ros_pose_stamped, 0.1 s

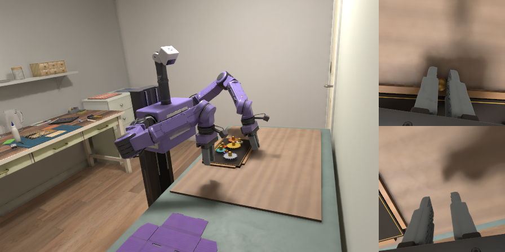R 504 -288 899, 0 0 -100, 2 -100 0, 27. L 580 35 842, 25 1 -97, 5 -100 0, 16. Base. Camera 1012 -1064 1356, -58 76 -31, 81 57 -11
right_pose: {position: {x: 0.5038, y: -0.2875, z: 0.8995}, orientation: {x: 1.000, y: 0.010, z: -0.001, w: 0.000}}
right_gripper: {position: 0.0267}
left_pose: {position: {x: 0.5803, y: 0.0349, z: 0.8418}, orientation: {x: -0.992, y: -0.024, z: -0.124, w: 0.004}}
left_gripper: {position: 0.0158}
base: {forward: 0.0000, left: 0.0000, turn_left: 0.000}

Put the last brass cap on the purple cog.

right_pose: {position: {x: 0.5032, y: -0.2877, z: 0.8998}, orientation: {x: 1.000, y: 0.010, z: 0.000, w: 0.000}}
left_pose: {position: {x: 0.5536, y: 0.0085, z: 0.8866}, orientation: {x: -0.992, y: -0.024, z: -0.124, w: 0.004}}
left_gripper: {position: 0.0004}
